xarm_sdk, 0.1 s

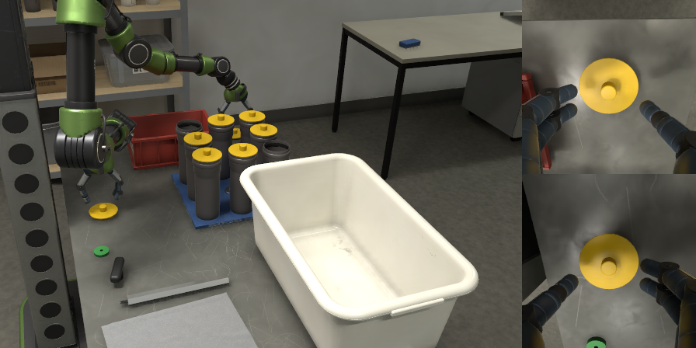R 79 -58 65, -1 0 -100, 100 8 0, 67, tips 0 -43 145, 12 42 147, -12 41 146. L 633 340 65, -1 0 -100, 99 -10 -1, 68, tips 0 43 145, 12 -42 147, -12 -43 147. Base. Camera -24 -1627 1038, 32 80 -50, 94 -35 4
right.set_servo_cartesian([78.8, -57.6, 64.8, -179.7, -0.1, 94.4])
right.set_gripper_position(452)
right.move_thumb(0.0, -42.8, 145.5)
right.move_index(11.5, 41.7, 146.5)
right.move_middle(-11.5, 41.2, 146.3)
left.set_servo_cartesian([632.8, 339.8, 65.4, -179.7, 0.0, 84.0])
left.set_gripper_position(458)
left.move_thumb(0.0, 42.7, 145.4)
left.move_index(11.5, -42.2, 147.0)
left.move_middle(-11.5, -42.5, 146.8)
base.move(0.0, 0.0, 0.0)

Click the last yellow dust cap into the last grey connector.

right.set_servo_cartesian([76.9, -59.0, 40.6, -179.7, -0.1, 94.5])
right.set_gripper_position(321)
right.move_thumb(0.0, -30.8, 145.5)
right.move_index(11.5, 29.7, 146.5)
right.move_middle(-11.5, 29.2, 146.3)
left.set_servo_cartesian([634.4, 340.8, 40.5, -179.7, 0.0, 84.1])
left.set_gripper_position(327)
left.move_thumb(0.0, 30.7, 145.4)
left.move_index(11.5, -30.2, 147.0)
left.move_middle(-11.5, -30.5, 146.8)
base.move(0.0, 0.1, 0.0)
